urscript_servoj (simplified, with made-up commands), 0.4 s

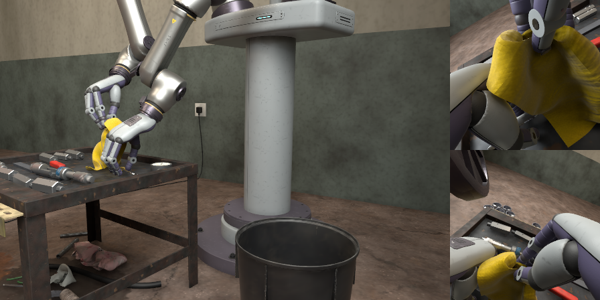R joints 7 87 98 -8 -48 -8, 544 -131 133, 12 27 -95, 99 7 14, 0, tips 17 44 137, 23 61 140, 6 59 140, -12 49 132. L joints -16 116 46 45 -22 -33, 537 -74 19, 0 -22 -98, -100 -1 0, 27, tips 16 -30 137, 24 -73 138, 6 -73 138, -14 -73 134. Camera 1004 777 211, -70 -70 -15, -70 71 0
right: servoj([0.1296, 1.5171, 1.7088, -0.1365, -0.8418, -0.1358])
right: rq_move(255)
right: set_thumb([0.017, 0.044, 0.137])
right: set_index([0.023, 0.061, 0.140])
right: set_middle([0.006, 0.059, 0.140])
right: set_ring([-0.012, 0.049, 0.132])
left: servoj([-0.2792, 2.0202, 0.7972, 0.7834, -0.3910, -0.5845])
left: rq_move(191)
left: set_thumb([0.016, -0.030, 0.137])
left: set_index([0.024, -0.073, 0.138])
left: set_middle([0.006, -0.073, 0.138])
left: set_ring([-0.014, -0.073, 0.134])

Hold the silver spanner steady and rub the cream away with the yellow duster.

right: servoj([0.1478, 1.5711, 1.6475, -0.1544, -0.8346, -0.1362])
right: rq_move(254)
right: set_thumb([0.019, 0.072, 0.125])
right: set_index([0.021, 0.040, 0.131])
right: set_middle([0.005, 0.047, 0.133])
right: set_ring([-0.012, 0.048, 0.132])
left: set_middle([0.005, -0.073, 0.138])
